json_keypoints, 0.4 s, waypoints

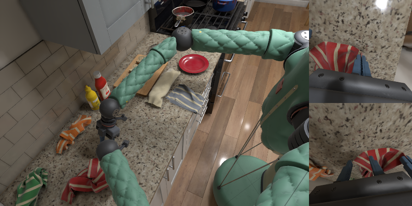R 856 341 515, 14 40 -91, -95 32 0, 50. L 732 443 501, 0 0 -100, -91 41 0, 2. Base. Camera 411 681 1366, 27 -58 -76, -94 -33 -8
{"right": {"points": [839.4, 293.2, 623.5, 889.0, 330.1, 514.8, 822.4, 352.5, 514.7]}, "left": {"points": [732.6, 443.5, 621.1, 722.0, 447.7, 501.2, 742.4, 438.5, 501.1]}, "base": [0.0, 0.0, 0.000]}

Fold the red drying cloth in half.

{"right": {"points": [839.4, 293.3, 623.1, 889.0, 330.2, 514.4, 822.4, 352.6, 514.3]}, "left": {"points": [695.1, 425.2, 624.6, 685.0, 427.1, 504.6, 705.0, 422.6, 504.6]}}
